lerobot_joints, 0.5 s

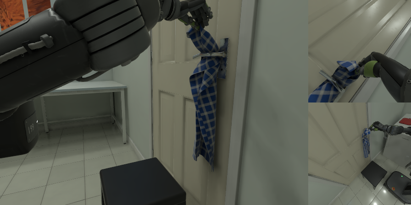R joints 114 30 99 87 39 55 -118, 635 32 1115, 76 15 -63, 62 12 78, 0, tips 20 49 112, 24 68 113, 9 59 117, -11 57 111, -28 71 99. Torso joints 563. Camera 244 -491 974, 38 90 -20, 92 -39 -1
{"j1.pos": 113.5, "j2.pos": 30.3, "j3.pos": 99.4, "j4.pos": 87.0, "j5.pos": 38.9, "j6.pos": 55.2, "j7.pos": -118.2, "grip.pos": 0, "thumb_x.pos": 20.1, "thumb_y.pos": 48.5, "thumb_z.pos": 112.0, "index_x.pos": 24.4, "index_y.pos": 68.1, "index_z.pos": 113.4, "middle_x.pos": 9.4, "middle_y.pos": 59.0, "middle_z.pos": 117.2, "ring_x.pos": -11.3, "ring_y.pos": 57.5, "ring_z.pos": 111.1, "little_x.pos": -28.2, "little_y.pos": 71.3, "little_z.pos": 99.3, "t1.pos": 562.6}

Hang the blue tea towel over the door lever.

{"j1.pos": 110.0, "j2.pos": 37.3, "j3.pos": 96.9, "j4.pos": 109.9, "j5.pos": 32.0, "j6.pos": 71.5, "j7.pos": -104.7, "grip.pos": 0, "thumb_x.pos": 21.7, "thumb_y.pos": 78.6, "thumb_z.pos": 94.4, "index_x.pos": 23.7, "index_y.pos": 60.3, "index_z.pos": 111.9, "middle_x.pos": 4.6, "middle_y.pos": 41.3, "middle_z.pos": 109.0, "ring_x.pos": -11.3, "ring_y.pos": 57.4, "ring_z.pos": 111.1, "little_x.pos": -27.7, "little_y.pos": 72.1, "little_z.pos": 99.3, "t1.pos": 563.4}
